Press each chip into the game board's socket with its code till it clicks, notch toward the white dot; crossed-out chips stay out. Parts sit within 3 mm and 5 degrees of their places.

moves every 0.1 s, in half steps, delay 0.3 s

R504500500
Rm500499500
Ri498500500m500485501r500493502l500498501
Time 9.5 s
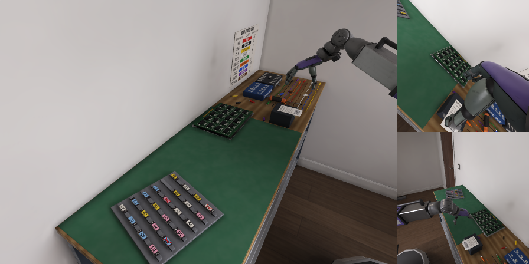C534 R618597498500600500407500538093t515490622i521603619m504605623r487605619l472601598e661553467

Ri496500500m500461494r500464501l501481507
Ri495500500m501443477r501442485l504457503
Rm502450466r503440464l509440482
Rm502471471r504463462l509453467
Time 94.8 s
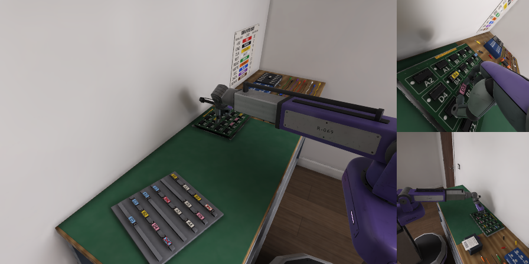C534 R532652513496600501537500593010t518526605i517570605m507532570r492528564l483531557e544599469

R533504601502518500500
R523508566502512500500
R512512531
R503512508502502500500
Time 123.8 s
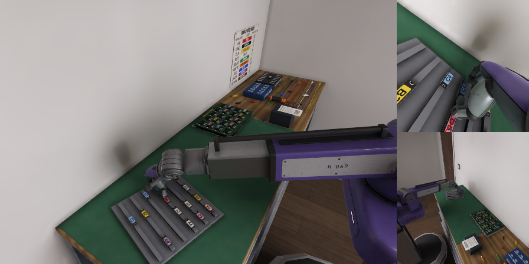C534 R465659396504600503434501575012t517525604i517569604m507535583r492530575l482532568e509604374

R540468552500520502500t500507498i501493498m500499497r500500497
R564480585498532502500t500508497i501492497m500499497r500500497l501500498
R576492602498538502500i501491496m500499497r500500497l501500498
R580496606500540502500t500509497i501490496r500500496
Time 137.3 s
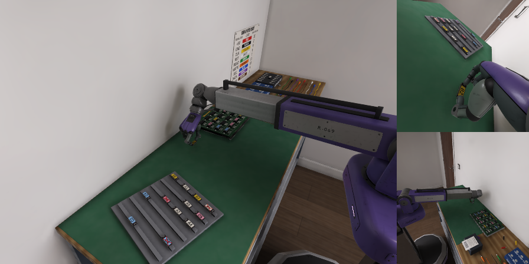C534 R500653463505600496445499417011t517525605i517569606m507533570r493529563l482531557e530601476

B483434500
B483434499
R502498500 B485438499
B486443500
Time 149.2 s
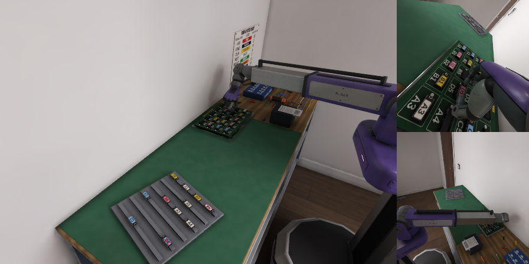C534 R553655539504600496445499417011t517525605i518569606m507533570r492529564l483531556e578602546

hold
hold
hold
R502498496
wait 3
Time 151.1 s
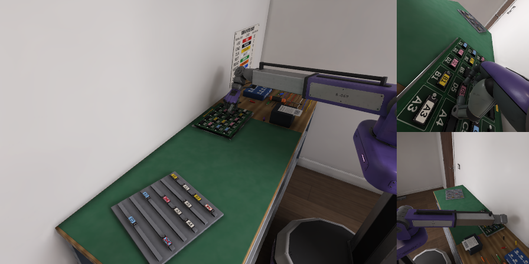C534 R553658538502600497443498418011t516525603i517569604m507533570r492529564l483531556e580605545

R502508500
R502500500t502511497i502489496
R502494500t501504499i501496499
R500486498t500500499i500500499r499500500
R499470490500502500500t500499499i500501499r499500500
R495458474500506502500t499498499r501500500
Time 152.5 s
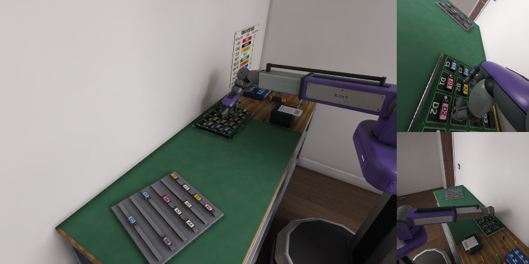C534 R543651508501600498421500439018t516522605i517574605m506535584r492530575l482532566e580598512

R464500373502538502500
R464500373500536502500
R464498375500536502500l500500502
R464498375502536502500
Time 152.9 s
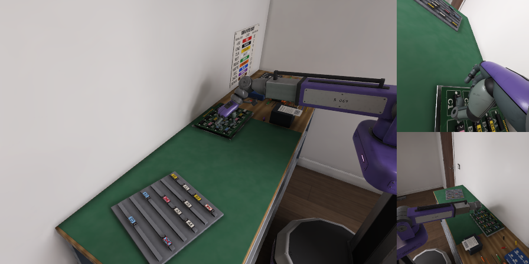C534 R535651482501600499407500462019t516522605i517574605m506536587r491531578l482532569e580598483

R464498375502536502500
R464498375500536502500
R464498375500536502500
R464498375502538502500
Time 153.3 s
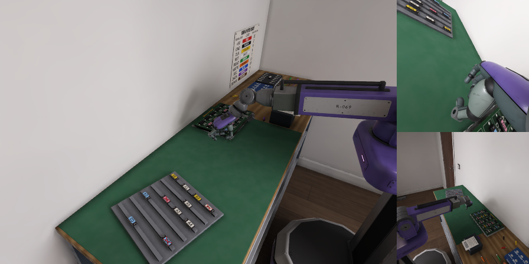C534 R527651457500600501401500487019t516522605i517574605m506536587r491531578l482532570e577598455

R462498375500538502500
R462498377500536500500
R464498377500536500500
R464498377500538500500
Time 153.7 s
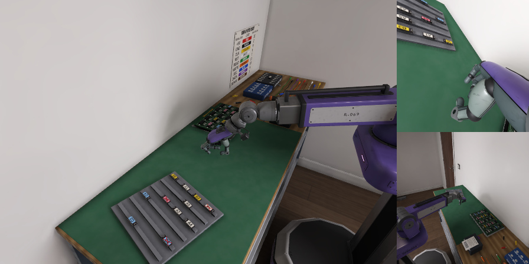C534 R518651431500600502401500513019t516522605i517574605m506536587r491531578l482532570e571598428

R462498377500538500500
R462498375500538500500
R462498377502536500500
R464498377502536500500
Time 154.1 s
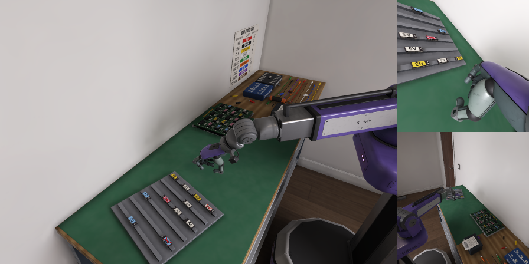C534 R510651406501600503408500538019t516522605i517574605m506536587r491531578l482532570e562598401

R464498377500536498500
R465500381500536498500
R465508389500534500500
R471516407500528500500
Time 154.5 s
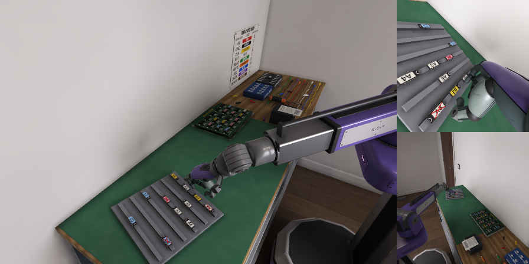C534 R502651380502600504421500561019t516522605i517574605m506536587r491531578l482532570e549598373

R484522443500516500500
R494520479
R502512500
R502504502498500500500
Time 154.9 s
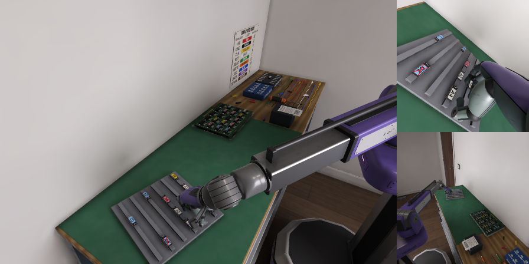C534 R496654361503600504434499575019t516522605i517574605m506536587r491531578l482532570e538601352

hold
hold
hold
hold
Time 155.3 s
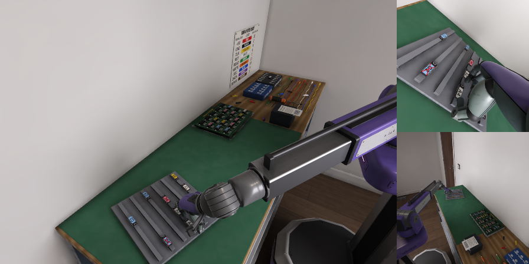C534 R496656361503600503434500575019t516522605i517574605m506536587r491531578l482532570e538603352

hold
R502496504
hold
hold
R500498502
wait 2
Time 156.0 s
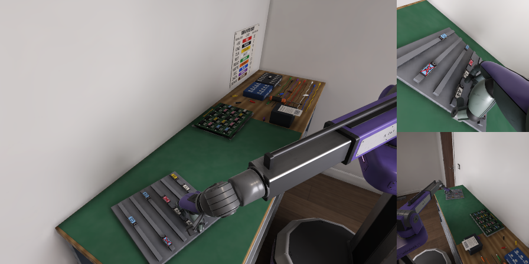C534 R496656361503600503434500575019t516522605i517574605m506536587r491531578l482532570e538603352

R502506502
R502514500
R500514500
R500510500t501501500i500498500
Rt501505500i500495500
hold
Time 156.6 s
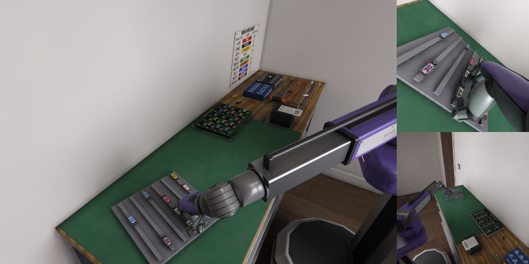C534 R496658361504600503434500575019t516522605i517574605m506536587r491531578l482532570e538605352

Ri501495500
Rt500500499i501498499
Rt500505498i501493497m500499497r500499497l501500498
Rt500502498i500496498m500498496r501499496l502500497
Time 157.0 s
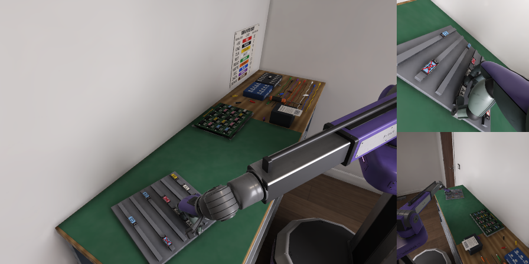C534 R495659361503600503434500575014t517525605i517571605m506536587r491531578l482532570e538605352

R502490502t500504499i500496499m500498496r501499496
R502480504i501495499m500499496r500499496l501500497
R503466510500498500500t501505499i501494499r500499496
R508458521500494500500t501506498i501493498m500499497r500499496l500500498
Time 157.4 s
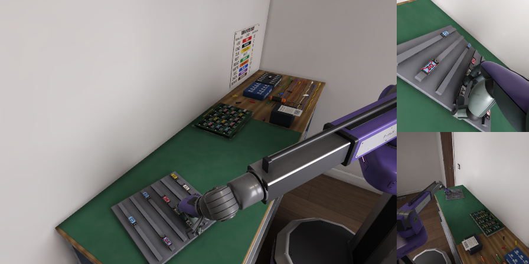C534 R495659361503600503434500575012t517525604i517569604m506535584r492530576l483531568e538605352

R521466560500484500500t501508497i501492497m500499497l501500498
R535478599498474500500m500499497r500500497l501500498
R542490622498468502500t500509497i502491496m500500497r500500497l501500498
R544496626498466502500
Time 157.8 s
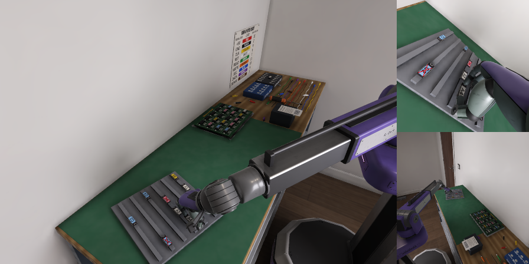C534 R496653364503600503432500573011t518525605i518569605m506534580r492529572l483531564e541599358

R542498626498466502500t500510496i502489495m500500498r500500497l501500499
R542498626498466502500
R542498626498466502500t500512495i501488494m500499497r500500496l501500498
R544498624500466500500
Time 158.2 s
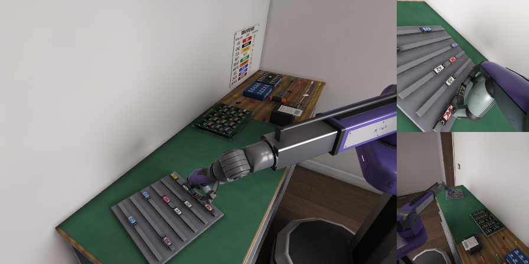C534 R505651388502600503417500556011t518525605i518569605m506533576r492529570l483531562e555598385

R544498626500466500500t500513495i502486494m500500497r499500496l501500498
R542498624500466500500
R542498624498466502500t501514494i503485493m500500498r499500497l500500499
R542498624498466502500
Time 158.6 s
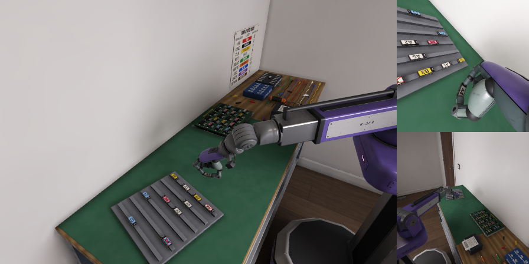C534 R514651413501600502406500534011t518525605i517569605m506533574r492529567l483531560e567598412

R542498626500466500500
R542498626500466500500
R542498626500464500500t500514494m500500499r500500498l501500499
R542498624498464500500
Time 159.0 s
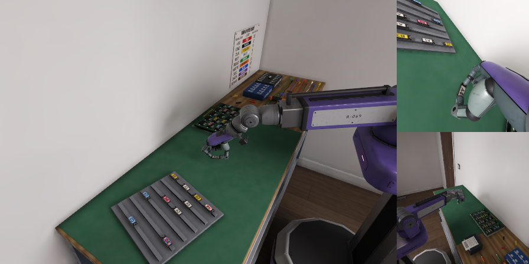C534 R522651438499600500401499511011t518525605i518569606m506533571r492529565l483531558e576598438

R540498626498464500500
R540500624500466498500
R542500624500466498500
R542498624500466498500
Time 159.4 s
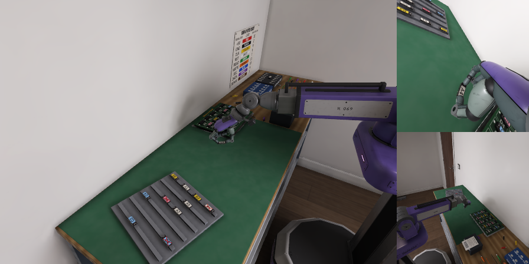C534 R531651464499600499401499486011t518525605i518569606m507533571r492529564l483531557e582598465

R542498626498464500500
R540500624498464498500
R540500624500466498500
R540500624500466498500
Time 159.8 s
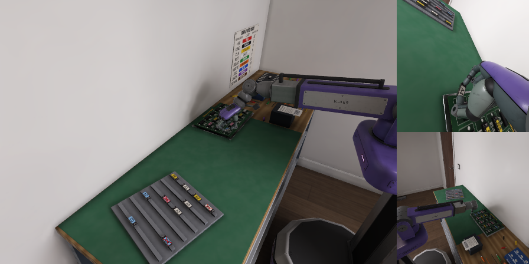C534 R540651489500600498407499463011t518525605i518569606m507533571r492529564l483531557e584598493

R542498624500466498500
R542500624500466498500
R540500622500466496500
R540500622500466496500
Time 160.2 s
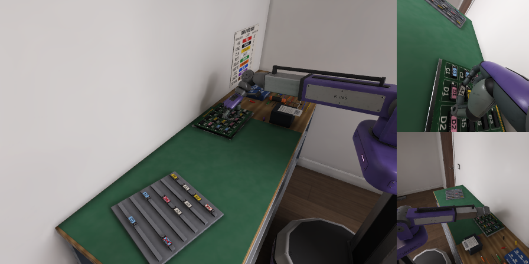C534 R548651515500600497419498441011t518525605i518569606m507533570r492529564l483531557e586599521

R537500613500468498500
R533504599500472498500
R521510564500482498500
R509516529502492498500
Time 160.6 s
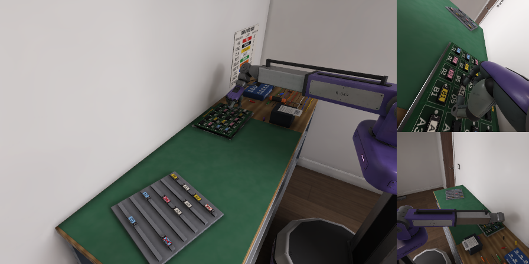C534 R557652540502600496435499424011t518525605i518569606m507533570r492529564l483531557e586599548

R505514508
R502508500
hold
R500500498500498500500
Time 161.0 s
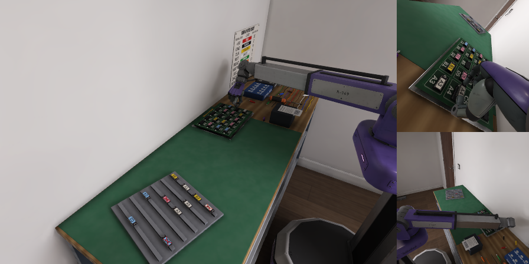C534 R561654551503600496444499417011t518525605i518569606m507533570r492529564l483531557e585602558

hold
hold
hold
hold
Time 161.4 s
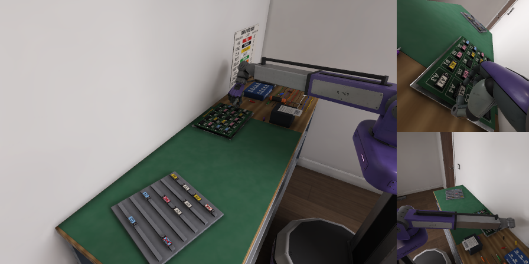C534 R561655552504600496445499417011t518525605i518569606m507533570r492529564l483531557e585602558

R502498498
R502498496t499514495i502485491
hold
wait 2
R500502498
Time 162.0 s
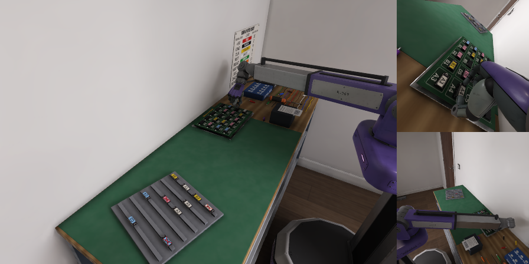C534 R561655551504600496445499416011t517525605i517568605m507533570r492529564l483531557e585602557

R500508496498500500500
R502508496
R502508498
R502508500
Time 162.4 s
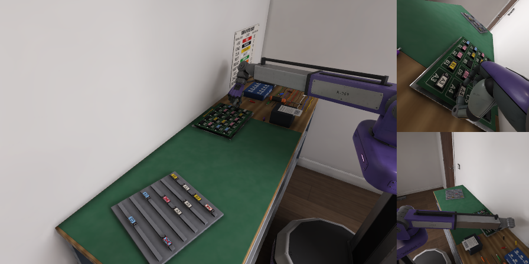C534 R561656551504600496445499416011t516524606i517568605m507533570r492529564l483531557e585603557

R500512500
R502516500
R502522500
hold
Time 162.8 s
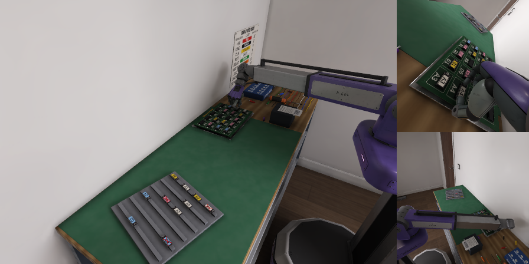C534 R561658551504600495445498416011t517525606i517568605m507533570r492529564l483531557e585605558

R500518498t502515495i503486495
hold
hold
R502508498
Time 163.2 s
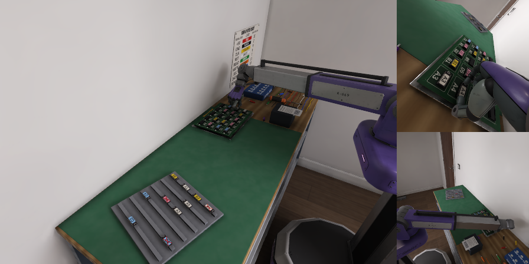C534 R561658551503600496445498417011t517525604i518569603m507533570r492529564l483531557e585606558

R502500498t501511497i501489497
R502494498t500504499i500496499
R502486496t500500499i500501499r500500501l500500501
R499470488500502500500t500499499r500500501l499500500
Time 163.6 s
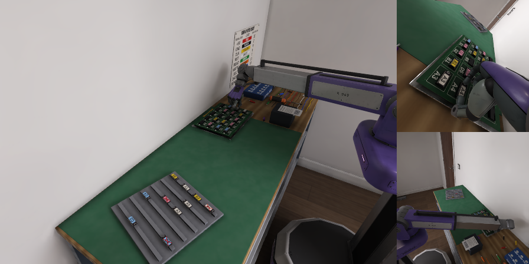C534 R561658551503600495445498417011t518525604i519569604m507533570r492529564l483531557e585605558

R493458473500508500500i500502499r500500499l501500500
R479466434502520502500t499497501i499504501m500501507r500500503l500500502
R462482398502530502500i499504501m500502511l501499506
R454492372502538502500m500502511r499502509l500501510
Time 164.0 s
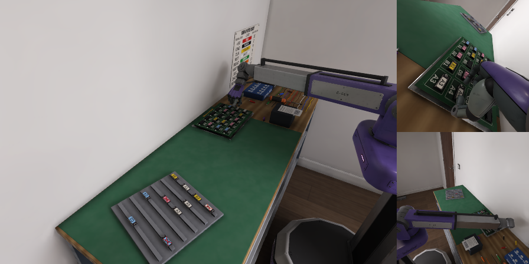C534 R560654548504600495443498418012t517524604i518569603m507533570r492529565l482531557e585601555

R453496368502540502500t500499500i499502501m500502508l500501505
R453498368502540502500m500502506r500501504l500501503
R453498370500540502500r500501503l500501502
R453498368500542502500r500501503l500501503
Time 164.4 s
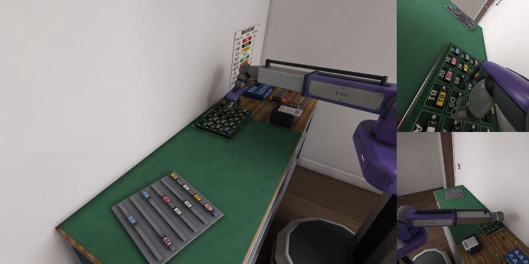C534 R551651525502600497425499434018t517522605i517573605m507535583r491530573l482531564e584599529

R453498368502540504500r500501504l500501505
R453500368502540504500l500501505
R453500368502540502500l500500503
R453500370502540502500
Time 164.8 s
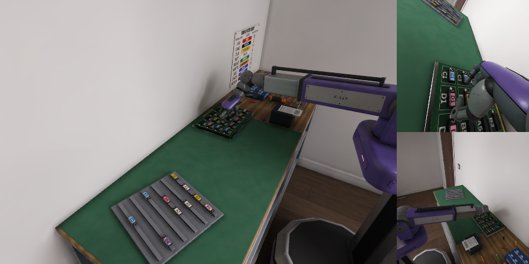C534 R540651499501600498409500458019t517521605i517574605m507536586r492531577l482532568e583598499

R451498371502540502500
R453498370502540502500
R451498369502540502500
R453498368502540502500
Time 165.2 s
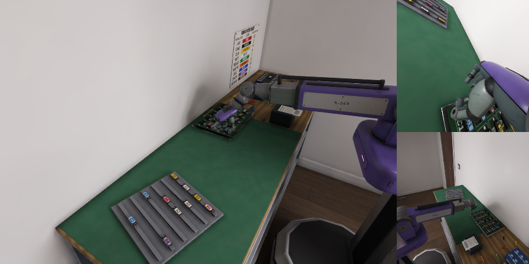C534 R530651473500600499401500485019t517521605i517574605m507536586r492531578l482532570e579598470

R453498370502540500500
R453498370500540500500
R451498371500540502500
R451498371502542502500
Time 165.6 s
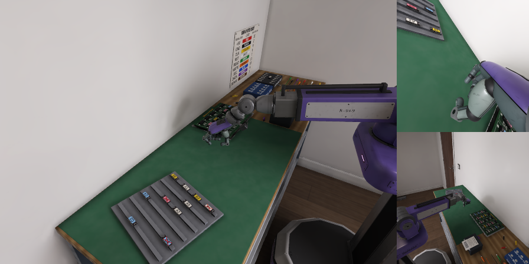C534 R520651446500600502401500513019t517521605i517574605m507536586r492531578l482532570e572598441

R452498373502542500500
R452498373500540500500
R454498372500540500500
R454498372500540498500
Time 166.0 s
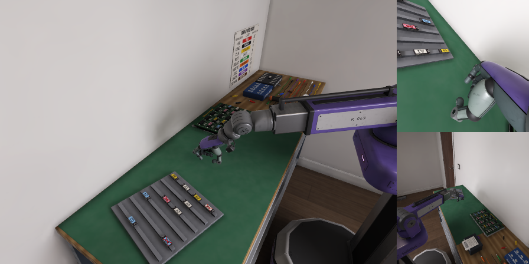C534 R509651420501600503409500541019t517521605i517574605m507536586r492531578l482532570e561598412

R454500374500540498500
R457508384500536498500
R463516404500530500500
R477520442500518500500
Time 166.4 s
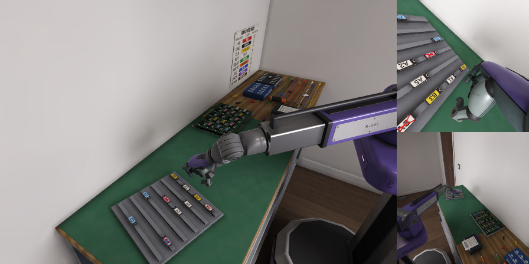C534 R499651393503600503424500565019t517521605i517574605m507536586r492531578l482532570e546598383

R491522477500508500500
R502514498
hold
hold
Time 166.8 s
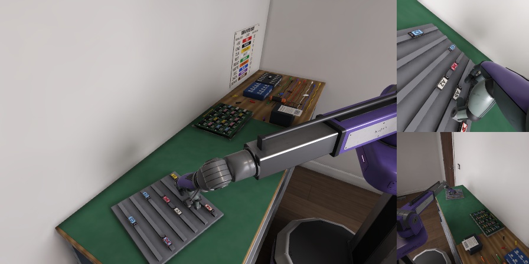C534 R493656380504600504434500575019t517521605i517574605m507536586r492531578l482532570e536602368

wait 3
R500498504
hold
R502496504
hold
